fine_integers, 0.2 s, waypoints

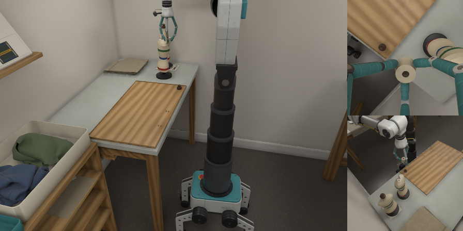R 363 -526 1118, 0 0 -100, 7 -100 0, 29, tips 0 -20 199, 19 11 199, -18 10 199. Base. Camera 44 1159 1652, 15 -83 -55, -99 -16 -3
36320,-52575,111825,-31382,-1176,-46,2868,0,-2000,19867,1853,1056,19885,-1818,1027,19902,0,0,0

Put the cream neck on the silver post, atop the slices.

39957,-65158,114225,-31415,-1116,24,1472,0,-1218,19646,653,380,19496,-529,310,19465,10,13,2
